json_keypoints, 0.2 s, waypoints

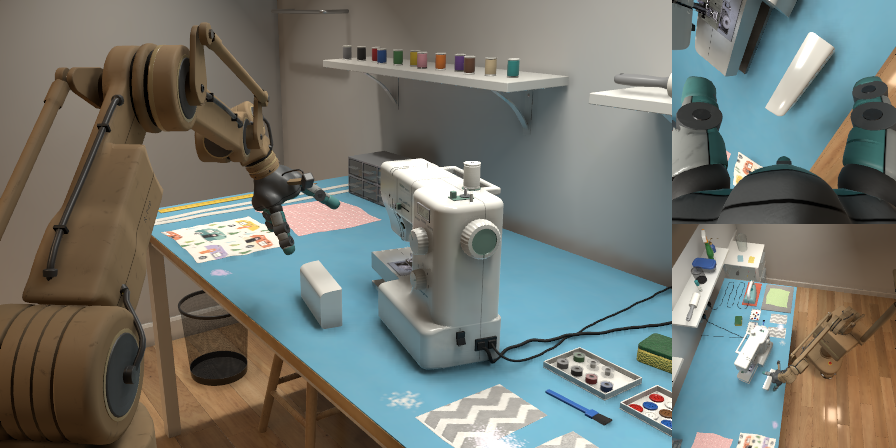R 788 7 187, 23 -39 -89, -45 77 -45, 133, tips 0 -81 120, 70 40 119, -69 40 120. Camera -442 -365 600, 93 22 -31, 23 -97 -2
{"arm": {"points": [760.5, 53.4, 294.4, 822.4, -52.2, 221.9, 753.3, 65.2, 152.8], "thumb": [0.0, -80.6, 119.7], "index": [69.9, 40.4, 119.1], "middle": [-69.4, 40.1, 120.0]}}

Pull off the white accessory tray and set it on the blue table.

{"done": true}
